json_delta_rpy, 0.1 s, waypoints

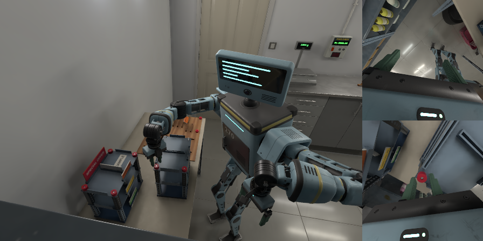R 566 -17 280, 1 0 -100, -96 -28 0, 33. L 286 392 317, 0 0 -100, 0 -100 0, 110. Base. Camera 694 671 1032, -30 -76 -58, -93 37 0

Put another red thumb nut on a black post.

{"right": {"position": {"x": -4.1, "y": -11.9, "z": 9.4}, "rotation": {"roll": 0.0, "pitch": 0.1, "yaw": 0.0}, "grip": 0.35}, "left": {"position": {"x": 0.0, "y": -0.3, "z": -0.1}, "rotation": {"roll": -0.1, "pitch": 0.0, "yaw": -0.1}}, "base": {"forward": 0.3, "left": 0.2, "turn_left": 0.0}}
